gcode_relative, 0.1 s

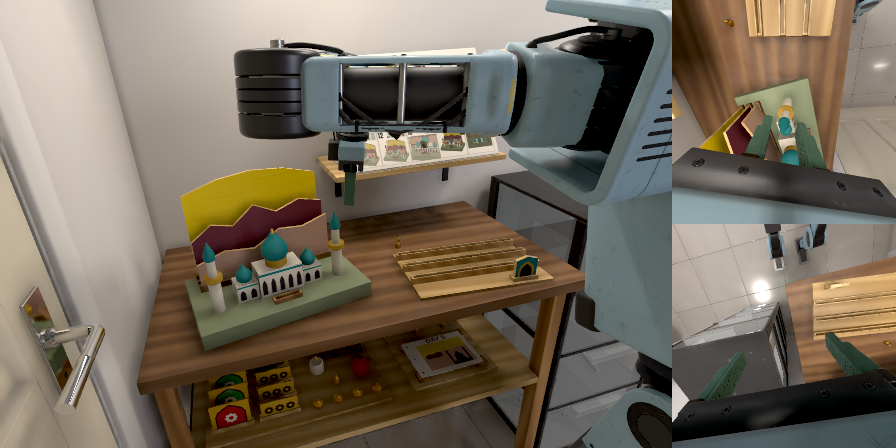R 341 -132 279, 0 0 -100, 0 100 0, 110. L 411 401 222, 9 6 -99, -94 33 -7, 33. Base. Camera -337 633 513, 88 -23 -41, -28 -96 -5

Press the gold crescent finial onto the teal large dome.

T2 G91 G1 X6.8 Y-8.7 Z-8.5 A0.5 B-0.6 C-3.5 S32.9
